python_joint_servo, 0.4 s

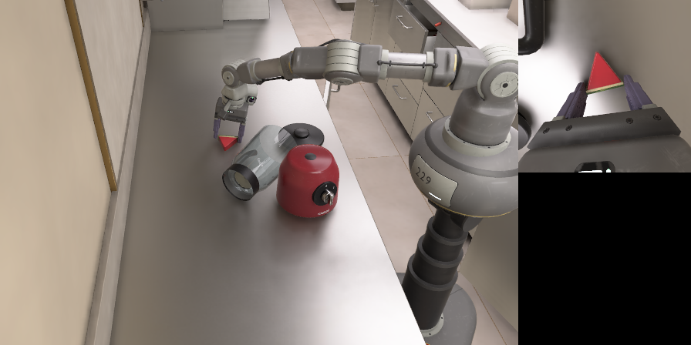R joints 35 87 -45 40 55 58 60, 498 -524 21, 11 -8 -99, 79 -60 14, 68. Torso joints 283. Camera 1054 626 918, -39 -67 -64, -87 50 1
arm.servo_j([0.613, 1.520, -0.782, 0.697, 0.966, 1.020, 1.047])
arm.gripper.move(0.068)
torso.move(0.283)

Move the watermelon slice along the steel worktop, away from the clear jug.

arm.servo_j([0.579, 1.436, -0.782, 0.801, 0.952, 1.024, 0.997])
arm.gripper.move(0.066)
